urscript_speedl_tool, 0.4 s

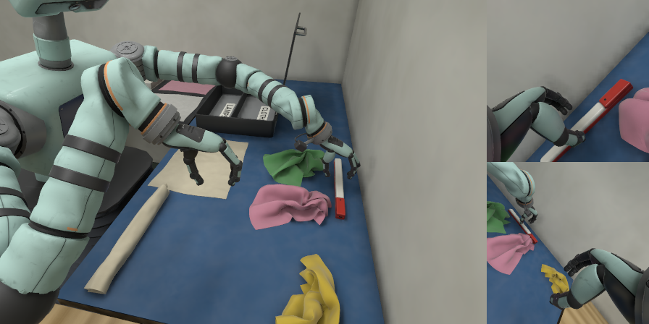R -48 305 381, 17 99 -1, 98 -17 -8, 44, tips 13 11 104, 18 68 105, 4 68 105. L 257 472 607, 12 99 -3, -97 12 23, 43, tips 12 -12 105, 18 -67 106, 3 -67 105. Base. Camera 527, 0 58 81, 100 0 0

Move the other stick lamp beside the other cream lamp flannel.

speedl(in_tool([0.000, 0.000, 0.000, 0.00, 0.00, 0.00]), a=5) # right
rq_move(115) # right
set_thumb([0.000, 0.000, 0.000]) # right
set_index([0.000, 0.000, 0.000]) # right
set_middle([0.000, 0.000, 0.000]) # right
speedl(in_tool([-0.001, -0.012, 0.033, -0.02, 0.00, -0.01]), a=5) # left
rq_move(121) # left
set_thumb([0.000, 0.000, 0.000]) # left
set_index([0.000, 0.000, 0.000]) # left
set_middle([0.000, 0.000, 0.000]) # left
set_base([0.000, 0.000, 0.000])
